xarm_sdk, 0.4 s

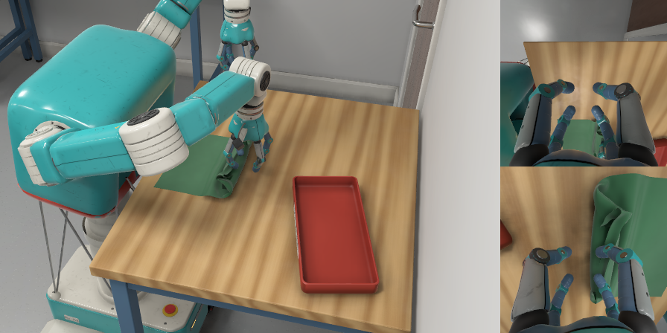R 423 -55 34, -1 0 -100, -75 66 1, 51, tips 0 -32 123, 32 0 123, 0 32 123, -32 0 123. L 311 211 109, 1 0 -100, 66 75 1, 41, tips 0 27 123, 27 0 123, 0 -27 123, -27 0 123. Camera 730 -1033 856, -23 74 -64, 95 30 1
right.set_servo_cartesian([422.7, -54.8, 33.6, 179.5, -0.3, -131.6])
right.set_gripper_position(341)
right.move_thumb(0.0, -32.1, 123.2)
right.move_index(32.0, 0.0, 122.9)
right.move_middle(0.0, 31.9, 123.0)
right.move_ring(-32.0, 0.0, 122.7)
left.set_servo_cartesian([310.9, 211.3, 109.3, 179.4, 0.4, 138.5])
left.set_gripper_position(275)
left.move_thumb(0.0, 27.1, 123.0)
left.move_index(27.2, 0.0, 123.2)
left.move_middle(0.0, -27.1, 122.8)
left.move_ring(-26.7, 0.0, 122.8)

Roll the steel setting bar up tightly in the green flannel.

right.set_servo_cartesian([394.8, -56.5, 26.2, 170.3, -9.2, -130.9])
right.set_gripper_position(340)
right.move_thumb(0.0, -32.4, 123.0)
right.move_index(31.8, 0.0, 122.9)
right.move_middle(0.0, 31.8, 123.1)
right.move_ring(-32.6, 0.0, 122.6)
left.set_servo_cartesian([310.3, 211.3, 109.6, 179.4, 0.4, 138.5])
left.set_gripper_position(272)
left.move_thumb(0.0, 26.9, 123.0)
left.move_index(27.3, 0.0, 123.3)
left.move_middle(0.0, -26.9, 122.7)
left.move_ring(-27.6, 0.0, 123.3)
